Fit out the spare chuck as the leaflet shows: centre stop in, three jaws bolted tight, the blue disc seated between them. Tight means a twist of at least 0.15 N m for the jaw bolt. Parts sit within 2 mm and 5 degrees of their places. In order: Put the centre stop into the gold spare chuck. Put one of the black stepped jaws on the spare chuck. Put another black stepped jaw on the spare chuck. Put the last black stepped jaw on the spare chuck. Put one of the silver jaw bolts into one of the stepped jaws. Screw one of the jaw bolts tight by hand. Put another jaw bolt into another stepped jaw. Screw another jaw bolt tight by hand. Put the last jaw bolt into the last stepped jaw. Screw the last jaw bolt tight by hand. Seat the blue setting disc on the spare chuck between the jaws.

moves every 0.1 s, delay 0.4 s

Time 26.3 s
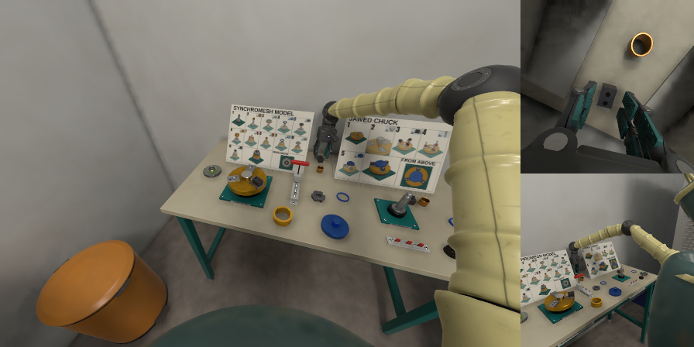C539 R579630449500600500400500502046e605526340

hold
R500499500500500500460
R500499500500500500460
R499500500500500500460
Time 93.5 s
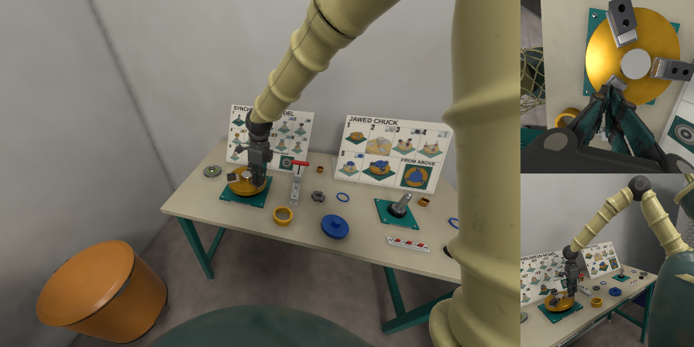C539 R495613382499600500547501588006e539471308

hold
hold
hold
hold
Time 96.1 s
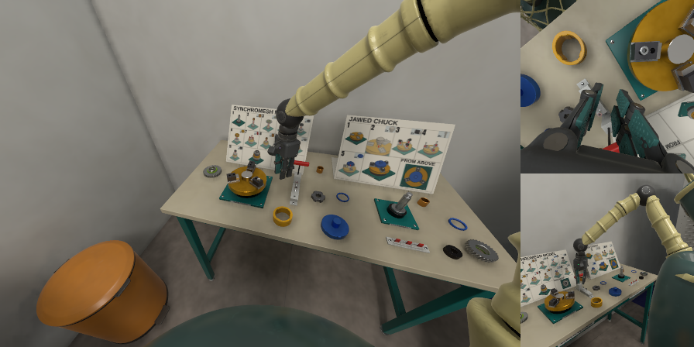C539 R521607385499600501451499587026e582476310

R513524501500475499500e520521511
R505519500500484500500
R500510500500492500500
hold
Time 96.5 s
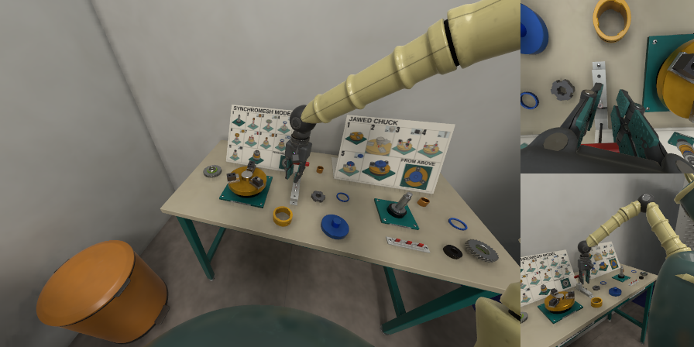C539 R532613386499600500414499551026e599486314

hold
hold
hold
hold
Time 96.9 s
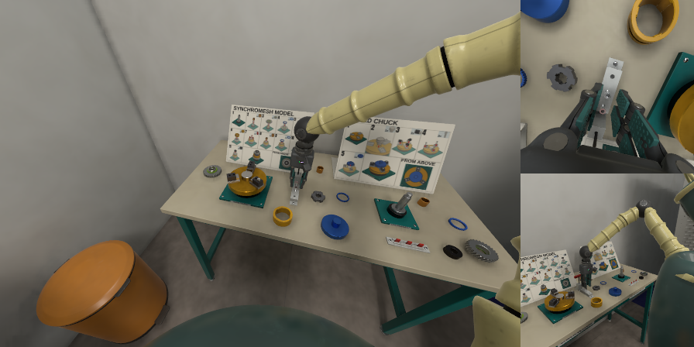C539 R536622386499600500403499525026e605493317

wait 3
R500507499
R500514499
R500515500
R500512500
hold
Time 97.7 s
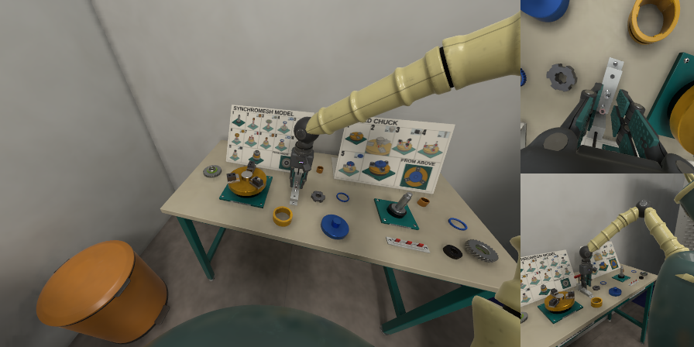C539 R536622386500600500403499525026e605493317

hold
hold
R499500500500500499474
hold
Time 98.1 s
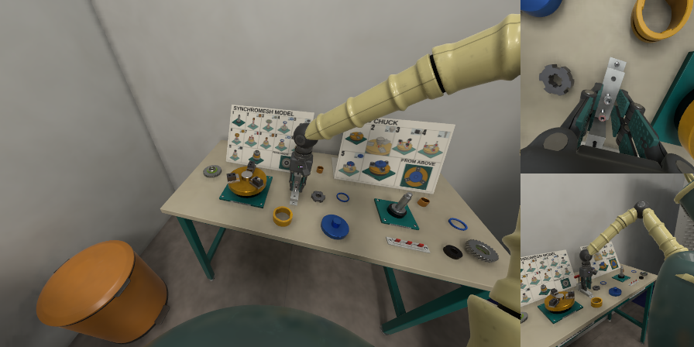C539 R536627386500600500403500526026e603495320

hold
hold
hold
R500500500
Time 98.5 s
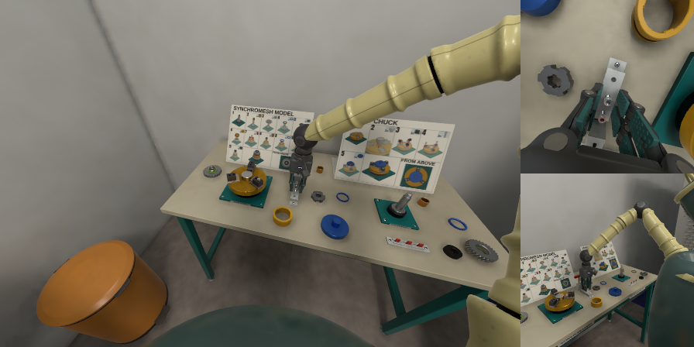C539 R536628386500600500403500526024e603494320

hold
hold
hold
hold
R500487500e506497493
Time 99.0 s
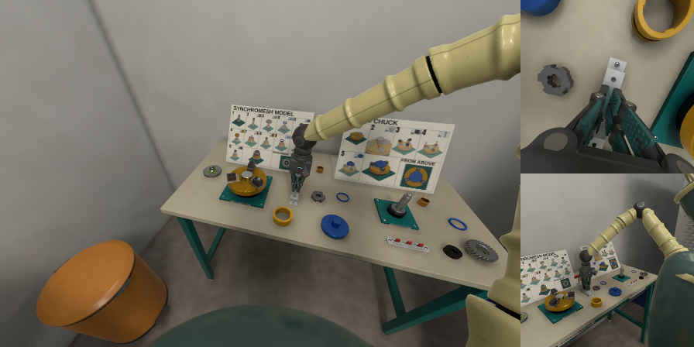C539 R536628386500600500403500526006e602494320

R499474500500498500500e509494488
R497472500500487500500e512497490
R494477503500475500500e514504496
R487478508500468500500e511509502
R482478510499465500500e506511506
R483483508500465500500e504512508
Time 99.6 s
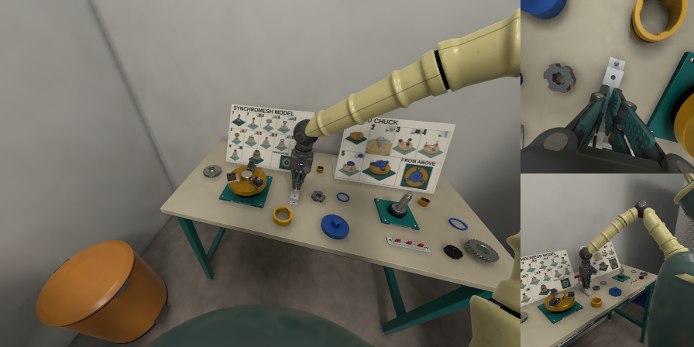C539 R535622386500600500403500524006e604493318

R486489506500465500500e506513509
R488492507500464500500e505514510
R488493507500464500500e504514510
R487492507500465500500e502514510
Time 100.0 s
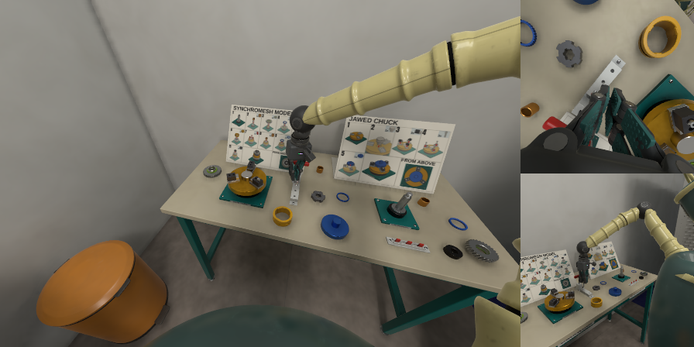C539 R531612389500600500402500480006e609496318

R485491507500465500500e500513510
R484492507500465500500e498513511
R484492508500465500500e497513512
R483492509500464500500e495512512
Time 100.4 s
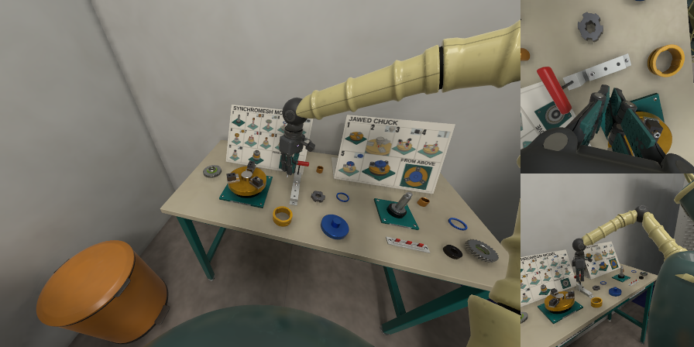C539 R525608391500600500426500432006e611502322

R482492509500464500500e493512513
R481492510500465500500e492512513
R481492510500465500500e490511513
R481493510500464500500e490512513
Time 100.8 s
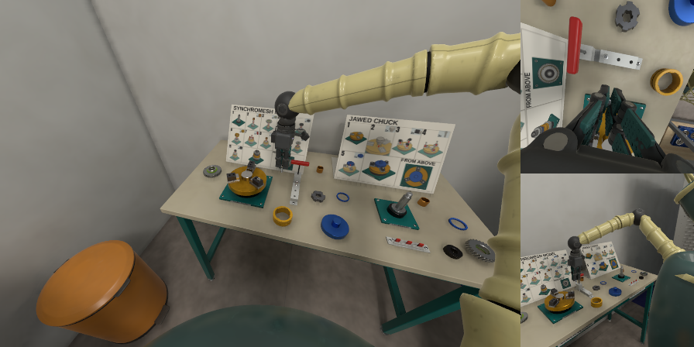C539 R519604395500600500471500404006e610507327

R482492510500464500500e490511512
R482493509500465500500e490512512
R482494509500465500500e490511511
R484496508500465500500e491512511
